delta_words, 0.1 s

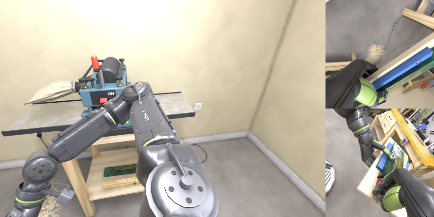R -324 504 160, -1 100 0, -43 0 -90, 0, tips 13 43 121, 24 48 124, 4 50 126, -10 41 60, -22 40 54. L -380 507 30, -90 -12 43, 11 -99 -4, 30, tips 15 -27 124, 22 -72 126, 4 -73 126, -13 -73 122, -28 -71 109. Base. Head -80 30. Camera 1435, 0 50 86, 100 0 0

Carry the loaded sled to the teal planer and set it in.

R right 1 down 2 near 1 tipaway 0t499498501i500501500m500501501r500500500l501500499 L up 4 tipaway 1 tipleft 1 close 15t503468487i498524493m500514496r500506499l500502500 B475498504
